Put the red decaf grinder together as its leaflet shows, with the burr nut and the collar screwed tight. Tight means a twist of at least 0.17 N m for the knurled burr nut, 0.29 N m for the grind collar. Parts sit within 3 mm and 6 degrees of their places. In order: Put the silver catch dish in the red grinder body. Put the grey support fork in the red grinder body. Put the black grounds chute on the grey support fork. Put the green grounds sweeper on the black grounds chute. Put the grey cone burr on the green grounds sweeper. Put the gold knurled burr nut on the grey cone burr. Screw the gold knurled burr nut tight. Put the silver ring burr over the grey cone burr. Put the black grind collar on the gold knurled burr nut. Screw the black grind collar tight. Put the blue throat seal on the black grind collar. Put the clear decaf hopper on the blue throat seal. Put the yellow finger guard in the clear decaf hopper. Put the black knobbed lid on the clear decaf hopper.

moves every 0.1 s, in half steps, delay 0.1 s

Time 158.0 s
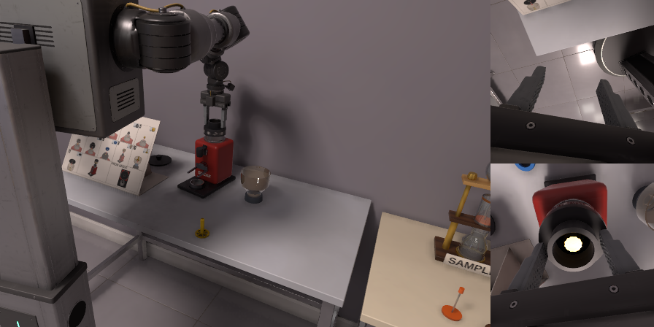C524 R479614586500600500593500462067e491519530 L336593552500600500560500420066e280503543

R500498500500384500500e504502500
R500500498500386500500
R500500498500384500500e500498498
R500500500500382500500e502502502
R500502500500382500500e502510500
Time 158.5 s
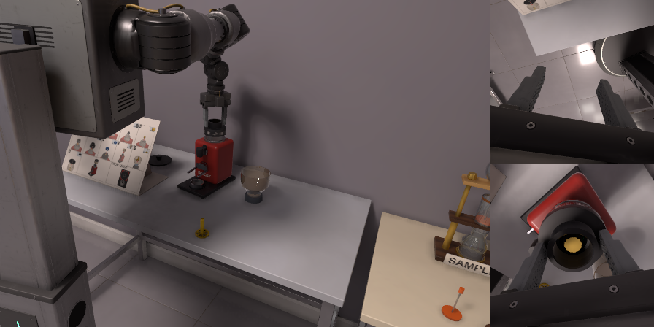C524 R479614586500600500579500561067e491518530 L336593552500600500560500420066e280503543

R500500500500382500500
R500500498500394500500e500498498
R500498500500416500500
R500500500498444500494
R500498500
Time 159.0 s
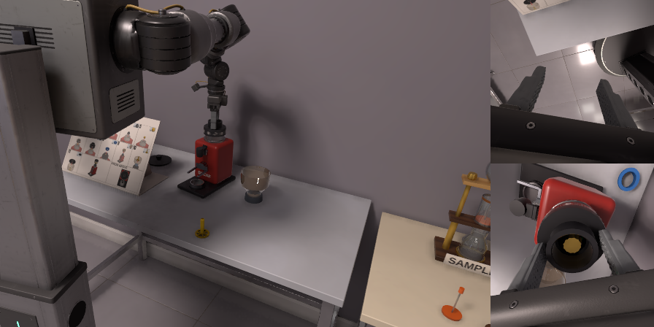C524 R479614586500600500502500600067e491518530 L336593552500600500560500420066e280503543

R500500498500494500494
R500500498500500500494
R500500500500500500494
hold
R500500500500514500494
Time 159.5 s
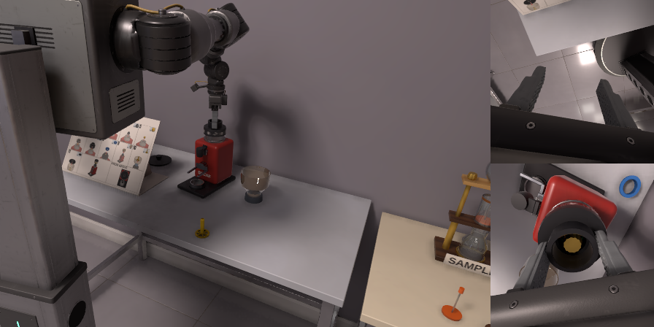C524 R479614586500600500495500600057e490517530 L336593552500600500560500420066e280503543

R500500500500538500500
R500500500500568500500
R500500500500596500500
R500500500500612500500
R500500500500616500500
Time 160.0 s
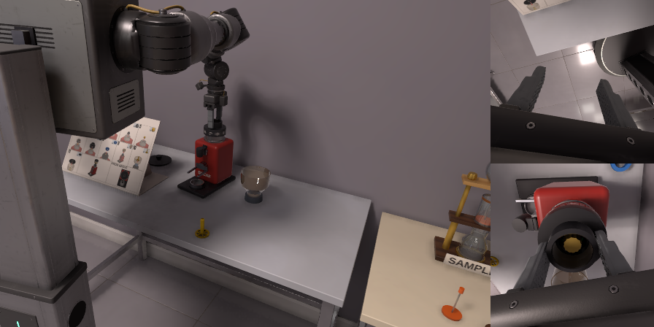C524 R479614586500600500548500587057e491520530 L336593552500600500560500420066e280503543

R500500500502614500500
R500500500502616500500
R500500500502616500500e504508500
R500500500500616500500
R498500500500616500500e498500500
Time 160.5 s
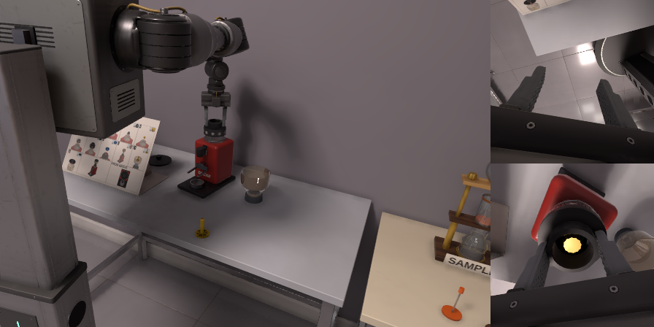C524 R479614586500600500600500502057e492525529 L336593552500600500560500420066e280503543

R498500498500616500500e502498498
R498500498500616500500e500498502
R498500498500616500500e500498500
R498500500500616500500e496500498
R498500500500616500500e496500500
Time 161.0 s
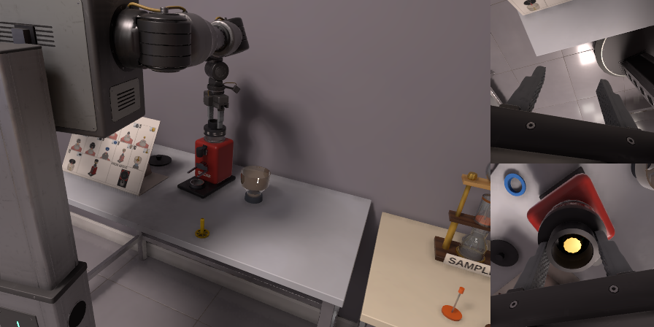C524 R479614586500600500552500415057e492525529 L336593552500600500560500420066e280503543

R498500500500618500500e496496500
R498500500500616500500
R498500500500616500500e498504498
R498500500500614500500e496496502
R498500500500616500500e496496502
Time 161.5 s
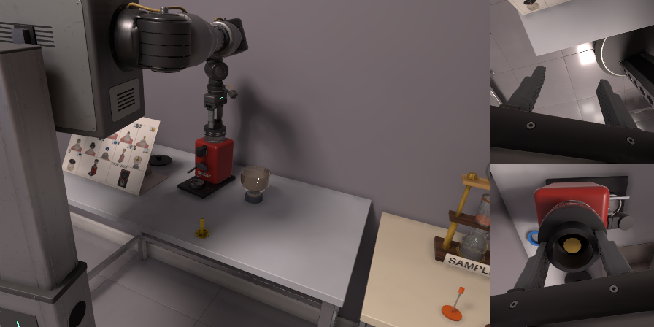C524 R479614586501600500452500412057e491526529 L336593552500600500560500420066e280503543

R498500502500618500500e498504500
R498500502500618500500e498502498
R498500502500614500500e498500498
R498500502502616500500e502498502
R498500502502618500500
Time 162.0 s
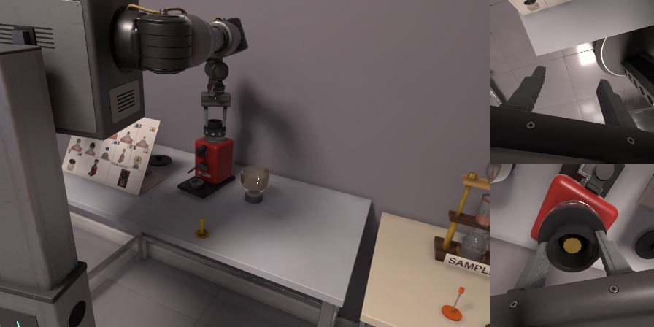C524 R479615585500600499400500497057e491525530 L336593552500600500560500420066e280503543

R498500502500606500500e500508498
R498500502500586500500
R500500502500556500500
R500500502500526500500
hold
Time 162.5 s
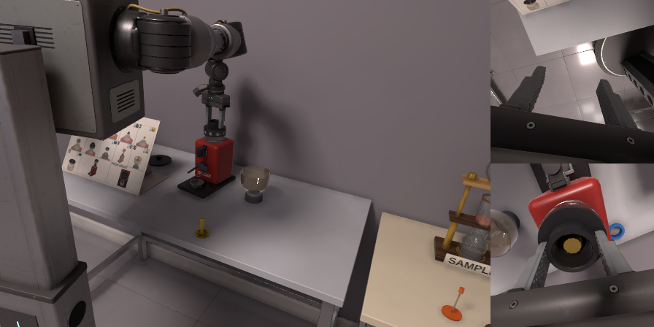C524 R479615585500600499425500566057e491528530 L336593552500600500560500420066e280503543

hold
R500500502502500500510
hold
hold
R500500500500498500500
